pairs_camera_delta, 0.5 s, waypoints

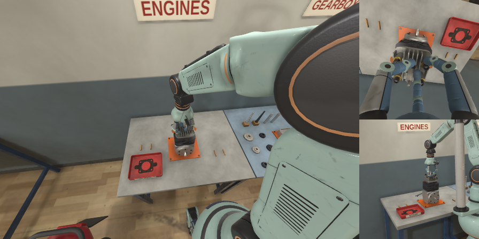R 11 42 591, -1 65 76, -98 -17 14, 23, tips 0 -18 145, 19 8 148, -19 5 148. Base. Head -8 50. Camera 744, 0 -64 -77

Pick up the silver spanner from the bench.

position x=-17 y=+0 z=-1 rotation rx=+0.1 ry=+0.2 rz=-0.1 grip=-1 thumb thumb_x=+0 thumb_y=+1 thumb_z=+0 index index_x=+0 index_y=+1 index_z=+0 middle middle_x=+1 middle_y=-2 middle_z=+0 | base forward=+0 left=+0 turn_left=+0.0
